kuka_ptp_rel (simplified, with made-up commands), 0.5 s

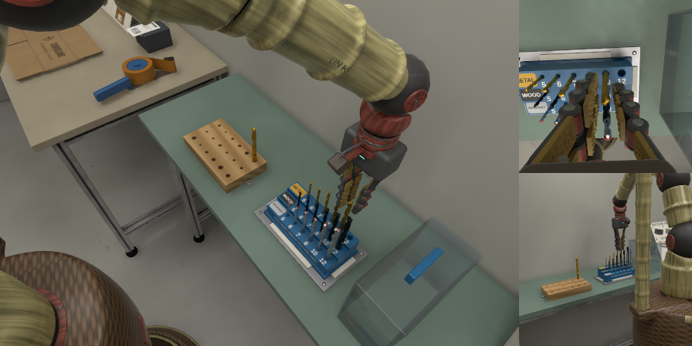R joints 0 24 23 79 0 54 -14, 679 -3 1028, 0 0 -100, 23 -97 0, 17. Torso joints 263. Camera 360 -275 1576, 25 59 -77, 92 -40 -1

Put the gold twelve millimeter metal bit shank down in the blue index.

PTP_REL {A1 -2.46, A2 -3.34, A3 -1.89, A4 0.47, A5 -0.08, A6 4.81, A7 2.50}
GRIP(19.6)
